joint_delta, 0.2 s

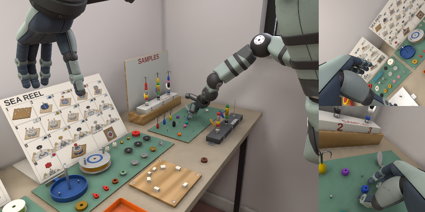R joints 108 21 29 79 40 18 39, 654 -289 802, 37 21 -90, 50 -86 0, 15, tips 12 20 104, 12 59 105, 6 37 62, -8 34 55. L joints 162 16 -65 68 -70 -44 6, 435 504 1198, -1 0 -100, -100 0 1, 81, tips 13 10 103, 18 -89 104, 3 -89 105, -11 -90 102. Torso joints 669. Base. Camera 107 697 1294, 56 -75 -36, -81 -59 -3

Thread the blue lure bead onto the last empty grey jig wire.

R492498499494497501500494t500504500i500496500m500500500r500500500 B500500500
